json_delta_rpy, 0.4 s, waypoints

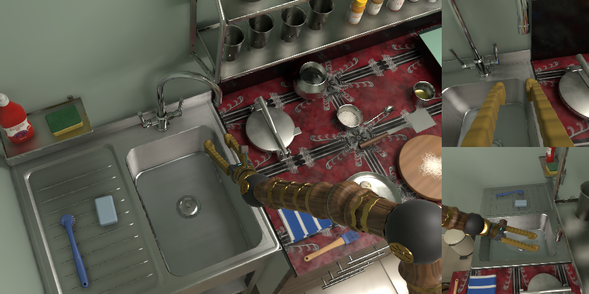R 935 280 933, 81 -1 -59, -1 -100 1, 45. Camera 211 693 2584, 39 -22 -90, -39 -92 6

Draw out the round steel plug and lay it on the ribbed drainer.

{"arm": {"position": {"x": -48.9, "y": 74.1, "z": -133.9}, "rotation": {"roll": 0.1, "pitch": 5.9, "yaw": 3.0}}}
